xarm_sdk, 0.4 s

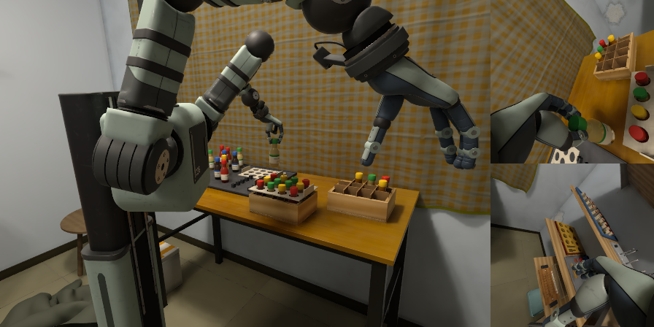R 471 -306 379, 0 0 -100, 100 0 0, 81, tips 13 -10 103, 18 89 104, 3 90 105, -11 90 102. L 307 495 246, -1 -1 -100, -88 -47 1, 20, tips 13 -22 105, 21 -54 106, 5 -55 105, -9 -36 47. Base. Camera 310 -656 472, -11 96 -27, 99 10 -4
right.set_servo_cartesian([470.7, -306.0, 378.9, -179.9, 0.1, 89.9])
right.set_gripper_position(850)
right.move_thumb(12.5, -10.3, 103.3)
right.move_index(17.8, 89.0, 104.3)
right.move_middle(3.3, 89.6, 105.3)
right.move_ring(-10.5, 89.9, 102.2)
left.set_servo_cartesian([306.7, 494.7, 246.3, 179.4, -0.2, -62.0])
left.set_gripper_position(213)
left.move_thumb(12.6, -21.8, 104.5)
left.move_index(20.6, -54.3, 106.0)
left.move_middle(5.1, -54.7, 105.4)
left.move_ring(-8.6, -35.8, 47.0)
base.move(0.0, 0.0, 0.0)

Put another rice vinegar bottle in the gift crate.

right.set_servo_cartesian([470.1, -306.2, 379.1, -179.9, 0.0, 89.9])
left.set_servo_cartesian([400.7, 465.1, 258.0, 179.8, -0.2, -66.4])
left.set_gripper_position(56)
left.move_thumb(13.6, -35.5, 101.4)
left.move_index(19.1, -45.6, 103.6)
left.move_middle(5.0, -49.9, 103.1)
left.move_ring(-8.6, -35.7, 47.4)
base.move(-0.1, 0.0, 0.0)
